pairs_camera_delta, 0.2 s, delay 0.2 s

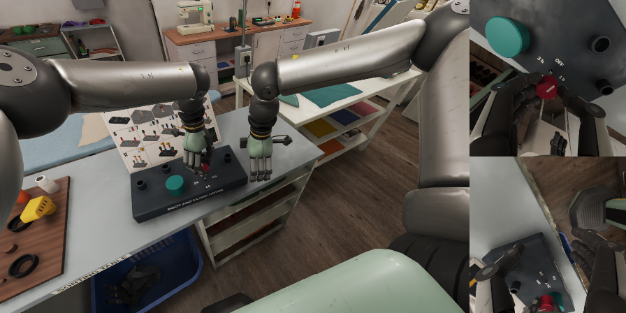R 73 36 633, 0 69 73, 12 72 -68, 77, tips 0 -48 144, 23 46 146, 0 47 146, -23 46 146. L -107 33 630, 6 80 60, 50 -55 67, 33, tips 0 24 145, 23 -19 146, 0 -26 147, -23 -18 145. Base. Camera 1476, 0 -68 -73

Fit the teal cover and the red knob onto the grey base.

R: position x=+0 y=+0 z=+0 grip=-1 thumb thumb_x=+0 thumb_y=-1 thumb_z=+0 index index_x=+0 index_y=+0 index_z=+0 middle middle_x=+0 middle_y=+0 middle_z=+0 ring ring_x=+0 ring_y=+0 ring_z=+0 | L: position x=+0 y=+28 z=+29 rotation rx=+0.0 ry=+0.0 rz=+0.0 grip=-16 thumb thumb_x=+0 thumb_y=-6 thumb_z=-2 index index_x=+0 index_y=+0 index_z=+0 middle middle_x=+0 middle_y=+9 middle_z=-2 ring ring_x=+0 ring_y=+0 ring_z=+0 | base forward=+0 left=+0 turn_left=+0.0
